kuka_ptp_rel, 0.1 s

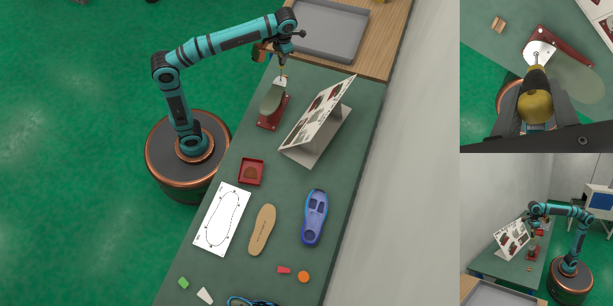R joints -28 -4 85 0 100 167, 535 255 319, -1 -1 -100, 66 -75 0, 31. Base. Camera 750 -811 1588, -21 38 -90, 95 31 -9

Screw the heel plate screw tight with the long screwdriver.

PTP_REL {A1 0.07, A2 0.01, A3 -0.02, A4 0.06, A5 -0.02, A6 -8.56}
GRIP(21.5)
